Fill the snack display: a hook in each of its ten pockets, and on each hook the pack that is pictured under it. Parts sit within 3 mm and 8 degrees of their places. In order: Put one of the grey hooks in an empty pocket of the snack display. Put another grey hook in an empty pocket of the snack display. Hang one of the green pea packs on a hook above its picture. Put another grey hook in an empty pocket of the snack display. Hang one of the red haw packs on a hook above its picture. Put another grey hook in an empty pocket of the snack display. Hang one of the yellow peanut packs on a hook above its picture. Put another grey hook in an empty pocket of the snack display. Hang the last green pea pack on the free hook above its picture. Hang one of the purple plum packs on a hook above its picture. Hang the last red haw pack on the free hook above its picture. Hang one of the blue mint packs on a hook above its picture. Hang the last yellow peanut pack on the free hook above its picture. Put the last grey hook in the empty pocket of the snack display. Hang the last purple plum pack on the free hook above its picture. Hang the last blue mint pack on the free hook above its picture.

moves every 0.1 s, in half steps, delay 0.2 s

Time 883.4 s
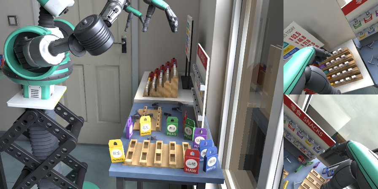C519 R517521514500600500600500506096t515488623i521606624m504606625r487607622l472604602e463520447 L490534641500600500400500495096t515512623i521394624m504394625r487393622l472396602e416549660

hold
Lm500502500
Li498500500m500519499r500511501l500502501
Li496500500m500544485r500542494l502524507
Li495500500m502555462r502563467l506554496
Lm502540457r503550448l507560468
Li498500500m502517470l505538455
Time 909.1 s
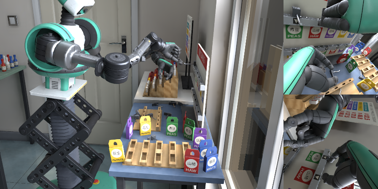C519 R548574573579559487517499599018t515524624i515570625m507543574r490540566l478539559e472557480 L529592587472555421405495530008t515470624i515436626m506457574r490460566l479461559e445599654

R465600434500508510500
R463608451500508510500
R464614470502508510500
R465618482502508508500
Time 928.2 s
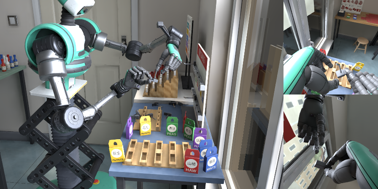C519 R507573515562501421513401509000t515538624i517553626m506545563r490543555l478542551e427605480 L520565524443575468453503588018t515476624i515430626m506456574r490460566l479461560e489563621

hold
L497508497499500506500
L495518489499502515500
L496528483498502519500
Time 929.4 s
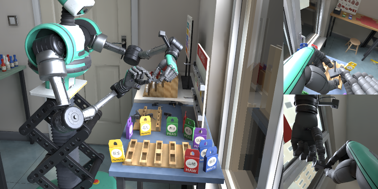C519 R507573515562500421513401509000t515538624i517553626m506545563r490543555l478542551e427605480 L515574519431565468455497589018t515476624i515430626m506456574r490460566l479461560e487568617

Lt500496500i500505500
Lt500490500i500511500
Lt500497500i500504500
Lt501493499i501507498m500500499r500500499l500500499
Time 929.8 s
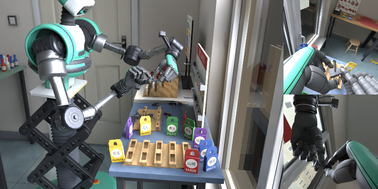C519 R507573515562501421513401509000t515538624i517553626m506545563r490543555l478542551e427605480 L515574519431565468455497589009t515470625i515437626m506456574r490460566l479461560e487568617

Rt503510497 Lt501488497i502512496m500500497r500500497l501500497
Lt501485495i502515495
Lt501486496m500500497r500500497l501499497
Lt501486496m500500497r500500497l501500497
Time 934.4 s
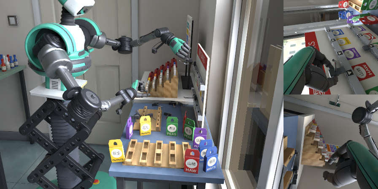C519 R507615588581534548460472587010t515529624i516564626m506543574r490541566l479539559e451582468 L563566578582556492510500600007t515469624i515439625m507455563r490457556l478458551e473562663

R507538546465482517500 L516504498
R510546557460478520500
R515552560458478521500
R518554555462480520500
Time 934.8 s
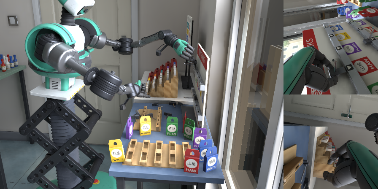C519 R508623598570553548451487586010t515529624i516564626m506543574r490541566l479539560e471562481 L567567578584554491511500599007t515469624i515439625m507455563r490457556l478458551e474563661

R518546541470486513500
R516536525482492509500
R511520510491496504500
R502508501
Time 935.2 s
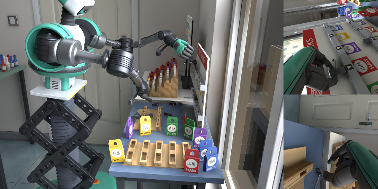C519 R512633606559569542443499582010t515529624i516564626m506543574r490541566l479539560e478553500 L567567578584554491510500599007t515469624i515439625m507455563r490457556l478458551e474563661

hold
hold
hold
R502500501 L502498500
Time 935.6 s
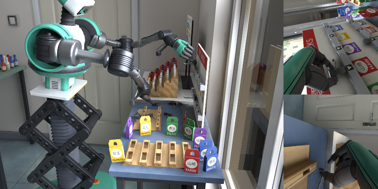C519 R512634607558570541442500581010t515529624i516564626m506543574r490541566l479539560e478553501 L567567578584554491510500599007t515469624i515439625m507455563r490457556l478458551e474563661

R505504503500498500500 L506498499500498502500
R507506504 L509496496501498504500
R507508504500498500500 L510498498
R509506504500498500500 L506500499500500502500
R509508502500496500500 L502502500
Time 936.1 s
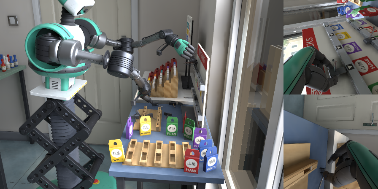C519 R514635607557571542441500581010t515529624i516564626m506543574r490541566l479539560e478556502 L569566578583555492510499600007t515469624i515439625m507455563r490457556l478458551e476562660

R507508502 L500504500
R507508504 L500506500
R508506506 L500510500
R505508505 L500508500
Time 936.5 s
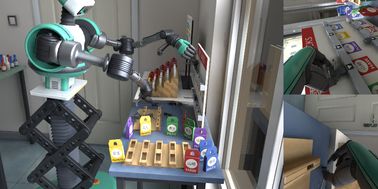C519 R515637608557571543440500580010t515529624i516564626m506543574r490541566l479539560e477559503 L569567578583556492510499600007t515469624i515439625m507455563r490457556l478458551e476562659

R505508505 L500508500
R505508505 L500508500
R505508505 L500510500
R505508505 L498508500
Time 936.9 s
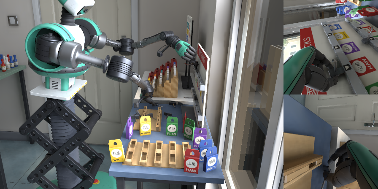C519 R517639609557571543440500580010t515529624i516564626m506543574r490541566l479539560e477561505 L569569578583556492510499600007t515469624i515439625m507455563r490457556l478458551e475563659

R505504505 L498510500
L500510500
R500500500 L500512500
L500508498
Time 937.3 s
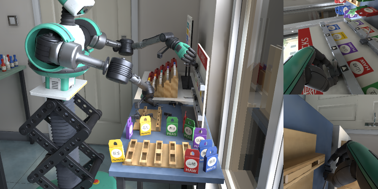C519 R518640610557571543440500580010t515529624i516564626m506543574r490541566l479539560e476562506 L569572578583556492510499600007t515469624i515439625m507455563r490457556l478458551e475564660

hold
hold
hold
hold
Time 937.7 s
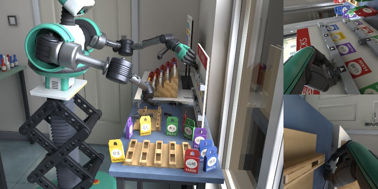C519 R517640610557571543440500580010t515529624i516564626m506543574r490541566l479539560e476563506 L569573578583556492510499600007t515469624i515439625m507455563r490457556l478458551e475564660

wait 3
Rt500503500i500495500 Lt501490497i501509497
Rt500505500i500493500 Lt500497499i500503499
Ri500493499 Lt500501500i500499500
Rt500504500i501493499 Lt500501500i500499500
Rt500504500i501494500 Lt500502500i500498500
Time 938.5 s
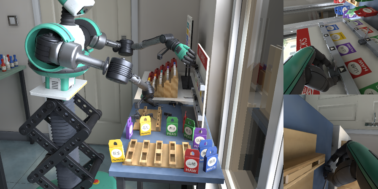C519 R517640610557571543440500580004t515532624i516559626m506543574r490541566l479539560e476563506 L569573578583556492510499600008t514469624i515438625m507455563r490457556l478458551e475564659

Rt499504500 Lt500502500i500498500
Rt499505500i500496500 Lt501506500i500494500m500500502r500501502l500501501
Rt500502499i501496498 Lm500502504r500502504l501502503
Rt501506498i501492497m500500499r500500499l500500499 Lm500501507r500501503l501502506
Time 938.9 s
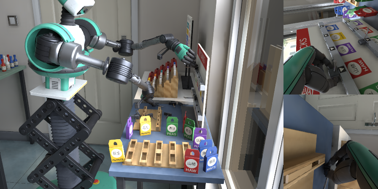C519 R517640610557571543440500580000t515536625i516554626m506543574r490541566l479539560e476563506 L569573578583556492510499600012t514472624i515435625m507455563r490457556l478458551e475564659

Rt501510496i502488496m500500497r500500497l500500497 Lt500501500m500501507r500501506l500501504
Rl501500497 L496498499m500500506l500500502
Rt501510497m500500497r500500497 L482488500m500501503r500500504l500500502
Rm500500497r500500497l501501498 L465478500501496504500m499500502r500500502
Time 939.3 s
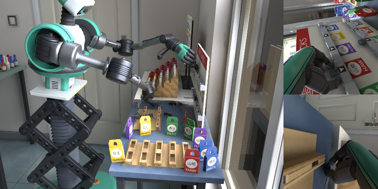C519 R517640610557571543440500580000t515537624i516552626m506543572r490541564l478539558e476563506 L569573578583556492510499600018t515476624i515430625m507456571r490459562l478460556e475564660

Rt502510497m500500497l500500498 L448466488508488515500r500500502
R498496499m500500497r500500497l500500498 L437462470513478526500l501500501
R495480495501502498500m500500497l500500498 L436466448516470533500m500500501
R489466490504506491500m500500497r500501497l500501498 L443478436519466535500
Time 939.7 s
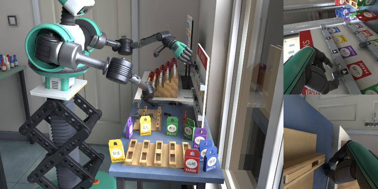C519 R517640610557571543440500580000t515536624i517552626m506543568r490541561l479540555e476562506 L561568576579561498505497600018t515476624i515430625m506457573r490459565l478460558e476561660

R486454485511512477500 L448494430521466536500l500501501
R484454483518518465500m500501498r500501498l500501498 L453510433521466536500
R487452481522524455500 L456524437521466536500e542468403
R489454480522526454500e493510465 L458536440519466536500
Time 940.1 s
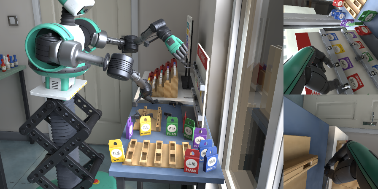C519 R516633608566562542445502583000t515536624i517552626m507543565r490541558l478541553e478556500 L549566565560577523485483597018t515476624i515430625m506457574r490459566l479461559e487555643

R492456477518526454500m500501498r500501499l500501499e485536465 L462546446519466536500
R495458479514530457500e480554468 L465556449519466536500
R499454480503536462500e483548488 L469564456519468535500e507496418
R499456480492544467500e487542505 L471568468516472531500e503492437
